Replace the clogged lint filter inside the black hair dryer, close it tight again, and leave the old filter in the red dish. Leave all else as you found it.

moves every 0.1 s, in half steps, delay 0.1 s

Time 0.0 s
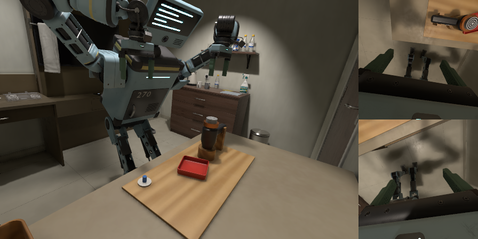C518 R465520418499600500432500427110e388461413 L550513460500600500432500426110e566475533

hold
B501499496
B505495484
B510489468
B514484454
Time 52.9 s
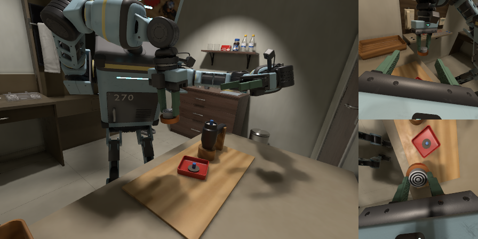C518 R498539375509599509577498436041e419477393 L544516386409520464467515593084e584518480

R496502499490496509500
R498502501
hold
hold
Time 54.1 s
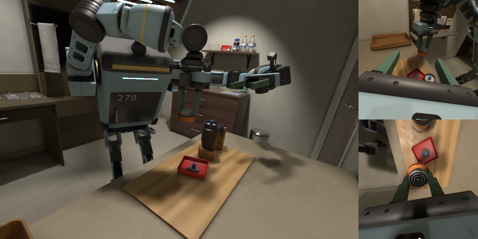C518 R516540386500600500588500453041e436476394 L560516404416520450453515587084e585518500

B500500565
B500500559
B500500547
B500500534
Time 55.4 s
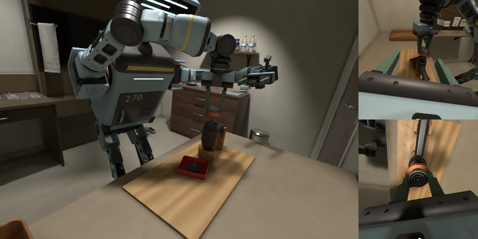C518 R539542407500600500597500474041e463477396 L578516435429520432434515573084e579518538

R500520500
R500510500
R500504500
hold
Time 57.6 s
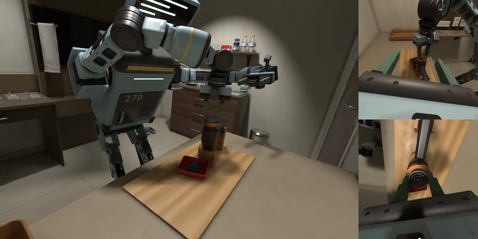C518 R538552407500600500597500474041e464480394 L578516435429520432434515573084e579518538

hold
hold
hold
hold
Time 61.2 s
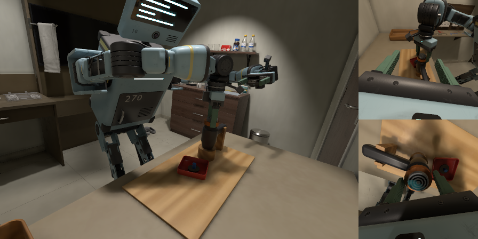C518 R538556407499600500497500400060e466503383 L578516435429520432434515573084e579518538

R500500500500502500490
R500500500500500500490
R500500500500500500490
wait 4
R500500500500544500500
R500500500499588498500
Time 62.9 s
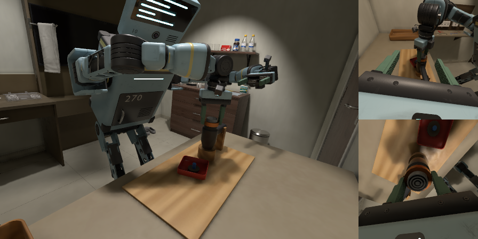C518 R538556407499600500400499498059e465499384 L578516435429520432434515573084e579518538

R502500499501606498500e497482505
R502500499501606498500
R500500500501606498500
R500500500501604498500
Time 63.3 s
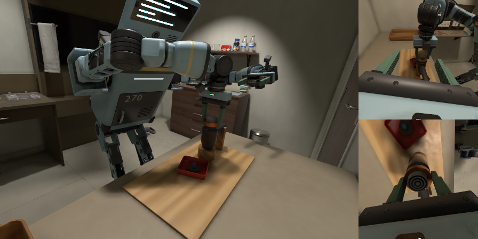C518 R538556407500600500429499570059e465496385 L578516435429520432434515573084e579518538

R500500500502604499500
R500500500502606499500e501480510
R500500500502604499500
R500500500501606498500
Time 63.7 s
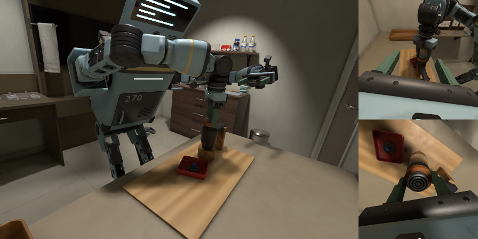C518 R538556407500600500500500600059e465492387 L578516435429520432434515573084e579518538

R500500500501606498500
R500500500502604499500
R502500499502604499500e500478515
R502500499502604499500
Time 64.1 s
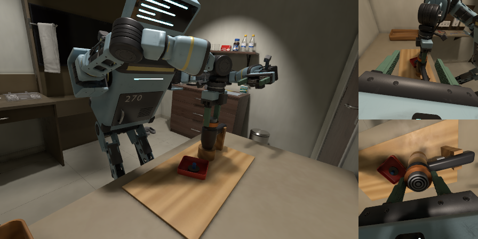C518 R538556407500600500572500570059e464489388 L578516435429520432434515573084e579519538

R500500500501604498500
R500500500501606498500
R502500499501606498500
R502500501501604498500
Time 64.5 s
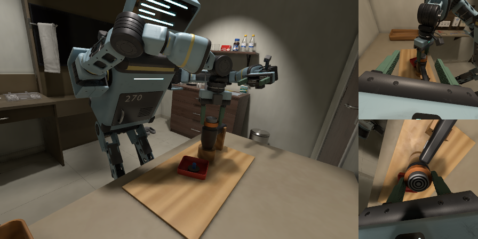C518 R538556407500600500600500497059e465484392 L578516435429520432434515573084e579518538

R502500499499604498500
R502500499499598498511e500476523
R502500499499564498500
R502500499499518498500
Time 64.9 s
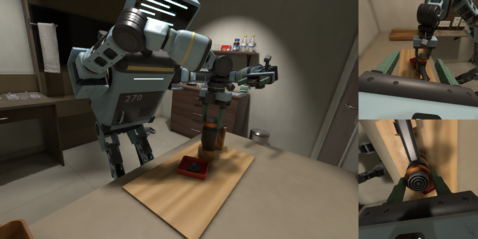C518 R538556407499600500570501428060e465480396 L578516435429520432434515573084e579518538

R499500498498462499500
R498500499498418501500
R498500501498400501500
R500500500498396501500
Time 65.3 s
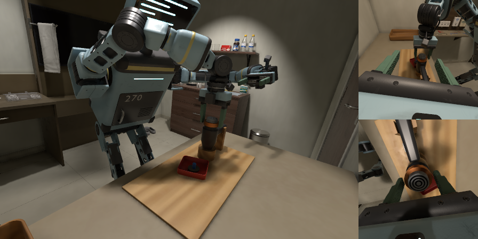C518 R538556407500600500588500453070e465482393 L578516435429520432434515573084e579518538

R500500500499396502500
R500502500499396502500
R502500499500396500500
R500500500500396500500e499512490
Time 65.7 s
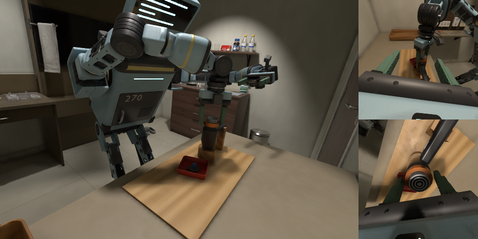C518 R538556407500600500598500520070e465486390 L578516435429520432434515573084e579518538

R500500500498398501500
R501500502498396501500
R500500500498396501500
R500500500498398501500
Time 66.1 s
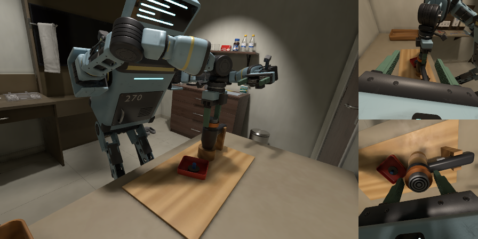C518 R538556407500600500555500583070e464489388 L578516435429520432434515573084e579518538

R500500500498398501500
R500502500498398501500
R500500500499396502500
R500500500499396502500e501514496
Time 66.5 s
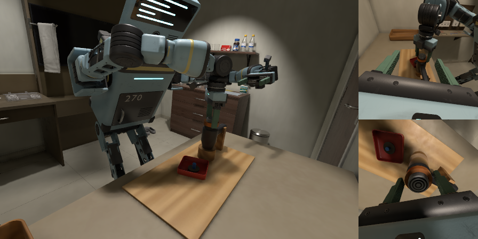C518 R538556407501600500481500598070e464494386 L578516435429520432434515573084e579518538

R501500502500396500500
R500502500500404500460
R500500500500438500460
R500500500500482500460
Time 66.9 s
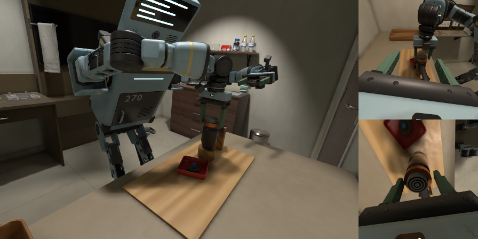C518 R538556407500600500418500557067e465497384 L578516435429520432434515573084e579518538

R500500500500538500490
R500500500500582500490e498482507
R500500500502600499490
R500500500502604499500
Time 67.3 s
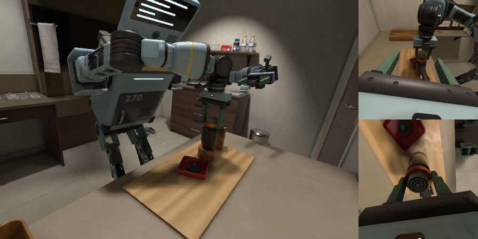C518 R538557407500600500432500573059e465496385 L578516435429520432434515573084e579518538

R501500502502604499500
R501500502502604499500
R500500500501604498500e498478509
R500500500501604498500
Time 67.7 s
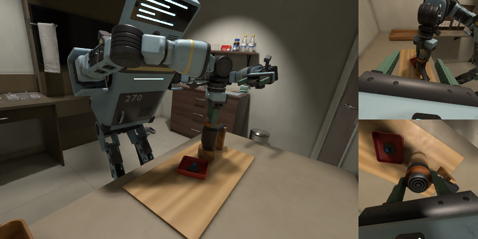C518 R538557407500600500503500600059e465493386 L578516435429520432434515573084e579518538

R500500500502604499500
R502500499502604499500
R500500500501604498500
R500500500501604498500
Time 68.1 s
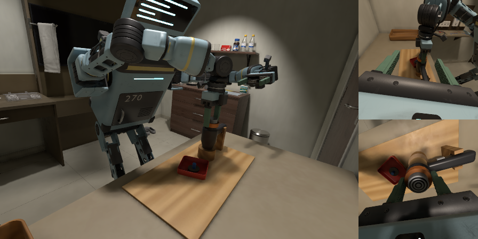C518 R538557407499600499579501561059e465488389 L578516435429520432434515573084e579518538

R502500499501604498500e498476515
R502500499501604498500
R502500499501604496500
R502500499501604496500
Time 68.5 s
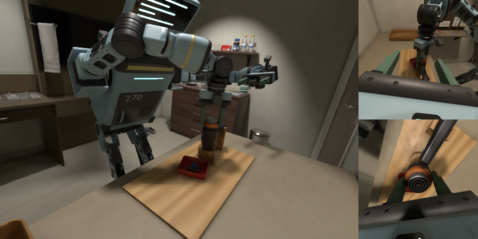C518 R538557407499600500599501487059e465483393 L578516435429520432434515573084e579518538

R502500499501602496500
R501500498499598496500
R501500498499560498500
hold
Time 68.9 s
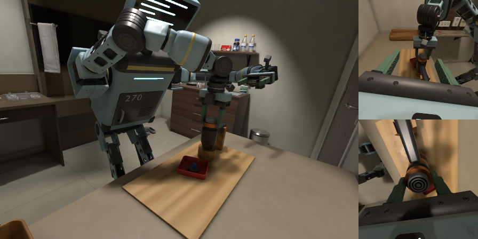C518 R538557408499600501570501428059e465481395 L578516435429520432434515573084e579518538

R501500498498502499500
hold
R501500498498500499511
R501500498498502499500
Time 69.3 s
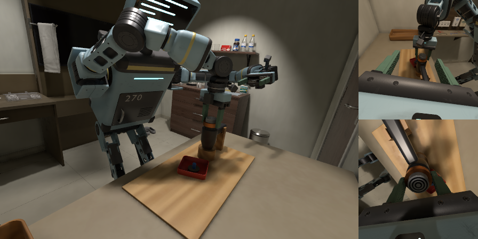C518 R538557407499600501563501422059e465480396 L578516435429520432434515573084e579518538

R501500498498496499500
R501500502498458499500
R501500502498416501500
R500500500498396501500
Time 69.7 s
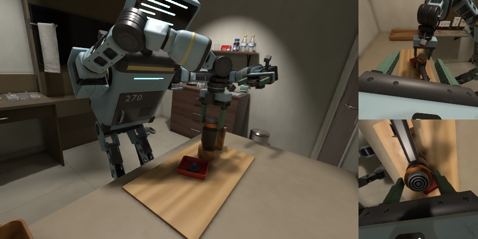C518 R538557407500600500578500438070e465481395 L578516435429520432434515573084e579518538

R500500500500394500500e498516484
R500502500500392500500
R500500500498392501500
R500500500498392501500
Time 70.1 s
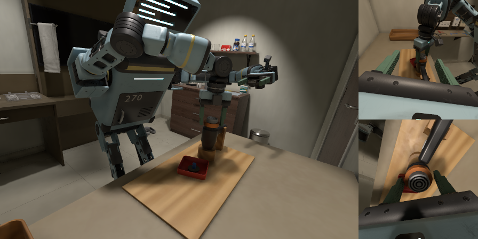C518 R538557407500600500599500514070e465485391 L578516435429520432434515573084e579518538

R500500500498394501500
R500500500498392501500
R500500500498394501500
R500500500498394501500e502514493
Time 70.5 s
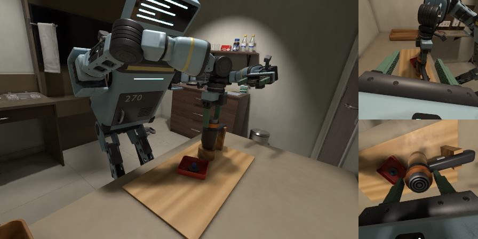C518 R538557407501600500558500582070e464490388 L578516435429520432434515573084e579518538

R500500500498394501500
R500500500498392501500
R500500500499392502500
R500502500499392502500
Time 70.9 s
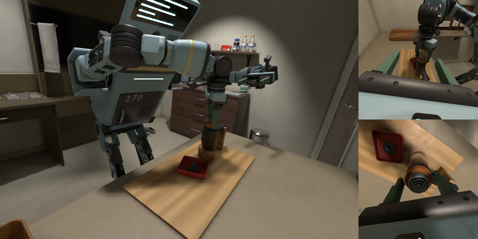C518 R538557407500600500481500598070e464493386 L578516435429520432434515573084e579518538

R501500502498392501500e501512496
R498500501498392501500
R498500501498392501500
R500502500501392502500
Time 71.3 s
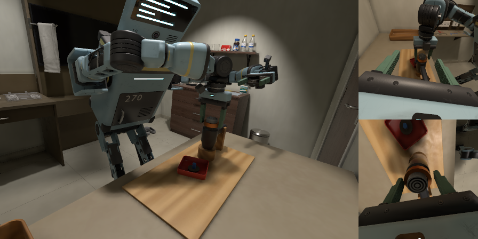C518 R538557407500600500415500552070e465497385 L578516435429520432434515573084e579518538

R502500499501394502500
R500500500498392501500e502504499
R499500502498400501500
R500500500498438501500
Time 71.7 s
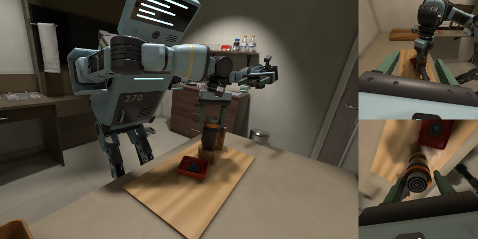C518 R538557407500600500403500475070e465500384 L578516435429520432434515573084e579518538

hold
hold
R500500500500500500460
R500500500500500500460
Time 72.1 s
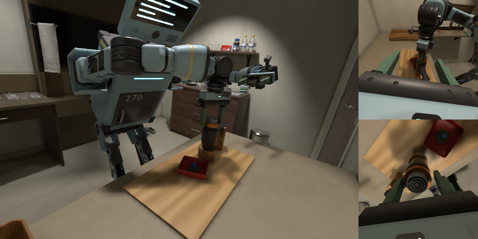C518 R538557407500600500409500458070e465500384 L578516435429520432434515573084e579518538

R500500500500500500460
R500500500500500500490
R500500500500500500490
R500500500500500500490
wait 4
R498500501502544499500
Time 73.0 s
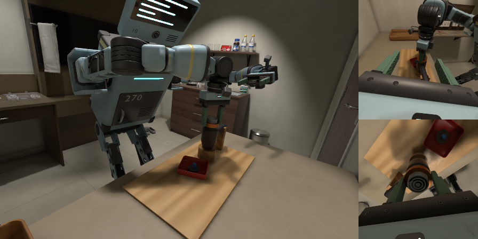C518 R538557407500600500409500458059e465500384 L578516435429520432434515573084e579518538

R498500501502588499500
R500500500502602499500
R500500500502602499500
R500500500501604498500
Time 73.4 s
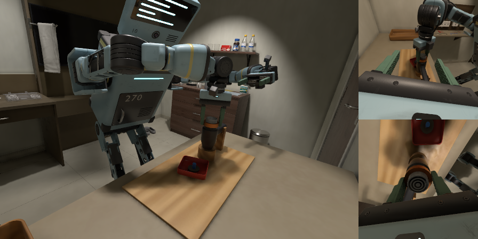C518 R538557407500600500402499518059e465499384 L578516435429520432434515573084e579518538

R500500500501604498500e497484503
R500500500502604499500
R502500499502604499500
R500500500502604499500e498480507
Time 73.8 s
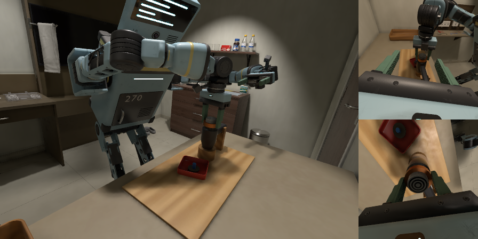C518 R538557407500600500443500582059e465496385 L578516435429520432434515573084e579519538

R500500500499602498500
R500500500499604498500
R500500500502604499500
R500500500502604499500
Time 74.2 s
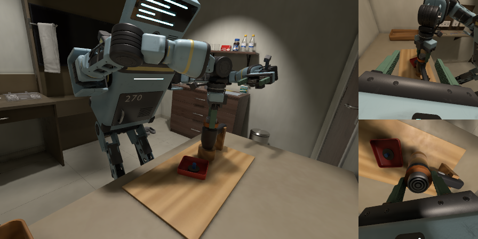C518 R538557407500600500528500596059e465492387 L578516435429520432434515573084e579518538

R500500500501602498500
R500500500501604498500
R500500500502604499500e500476515
R502500499502604499500
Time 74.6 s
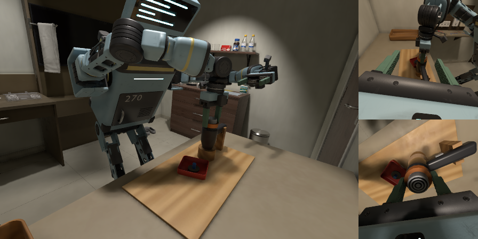C518 R538557407500600500582500557059e464489388 L578516435429520432434515573084e579518538

R502500501501598498500
R502500499499580498500
R502500499499556498500
R502500499501542498500
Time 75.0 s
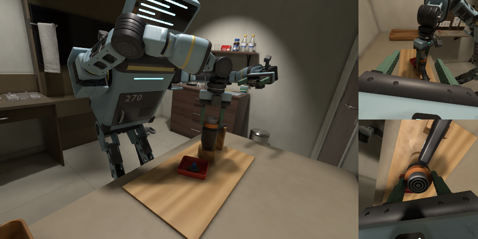C518 R538557407499600500600501495059e465485391 L578516435429520432434515573084e579518538

R502500499499534498500
R502500499499530498500
R502500499500492500500
hold
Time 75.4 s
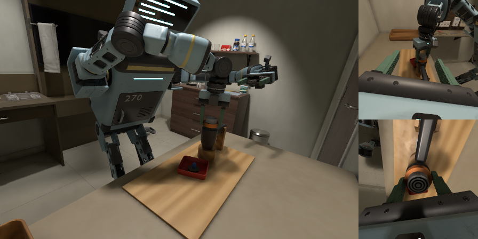C518 R538557407499600500597501475059e465484392 L578516435429520432434515573084e579518538

hold
hold
hold
R498500501500496500521
hold
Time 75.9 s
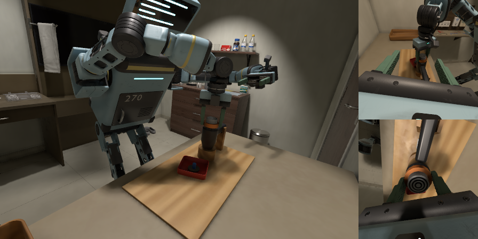C518 R539557407499600500598501481059e465485392 L578516435429520432434515573084e579518538

hold
hold
hold
hold
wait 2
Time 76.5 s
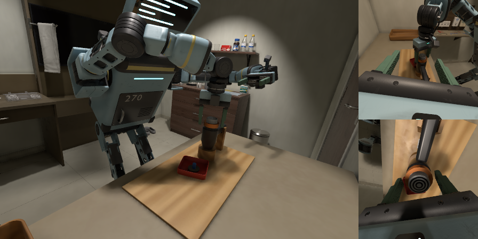C518 R538557407499600500598501482080e465485392 L578516435429520432434515573084e579518538

R500490500500498500530
R500468500
R498442501
R492422502
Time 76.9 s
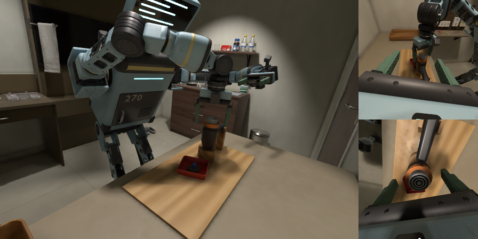C518 R538554407499600500599501483108e465483392 L578516435429520432434515573084e579518538

R479414506
R457422511
R444436515e451464480
R445452512e456486468
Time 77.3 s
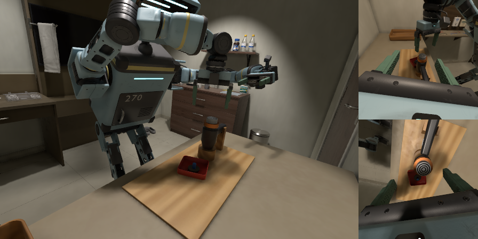C518 R533537409499600500599501483110e458475393 L578516435429520432434515573084e579518538

R459466509e469500469
R480486503
hold
hold
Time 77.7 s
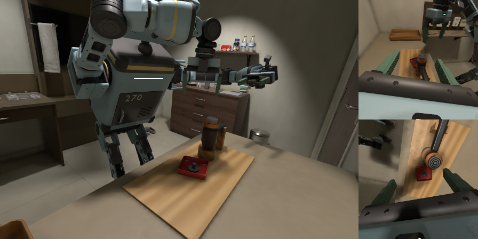C518 R525529410500600500599500483110e452473387 L578516435429520432434515573084e579518538

R501500502
hold
hold
hold
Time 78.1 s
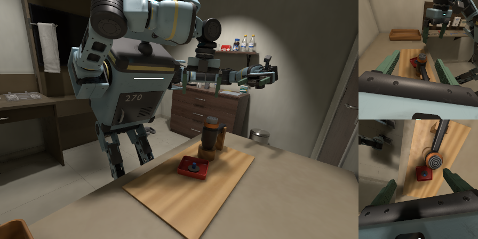C518 R525529411499600500599501483110e452473387 L578516435429520432434515573084e579518538

hold
hold
hold
hold
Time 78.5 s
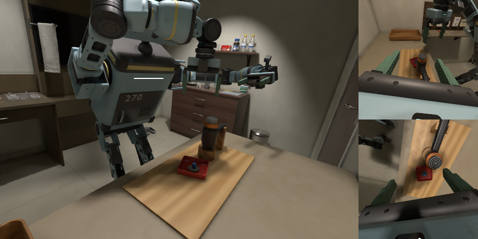C518 R525529411499600500599501483110e452473387 L578516435429520432434515573084e579518538

hold
hold
hold
hold
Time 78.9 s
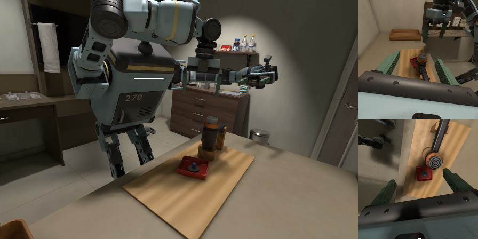C518 R525529411499600500599501483110e452473387 L578516435429520432434515573084e579518538

done
